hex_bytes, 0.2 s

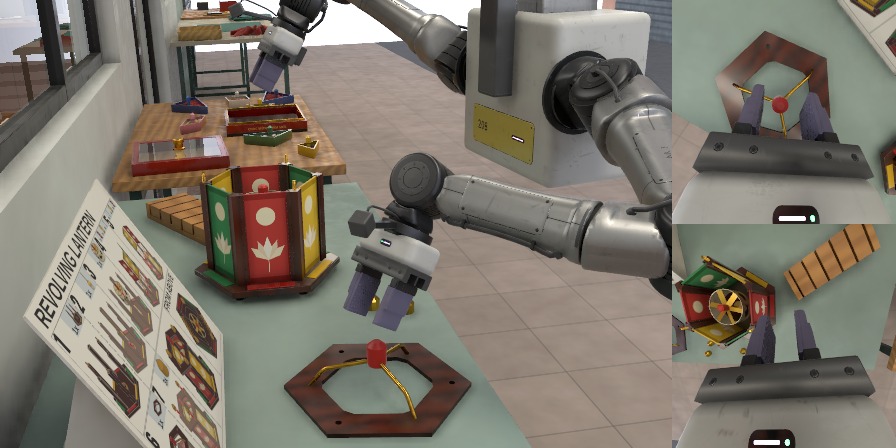R -148 227 1413, -50 85 -16, -30 0 95, 27. L 32 432 848, -42 84 -35, -64 0 77, 46. Base. Camera 548, -1 35 94, 100 3 0

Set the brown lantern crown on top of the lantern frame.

800800800800800800B6977A8028C68077F5803836800800800
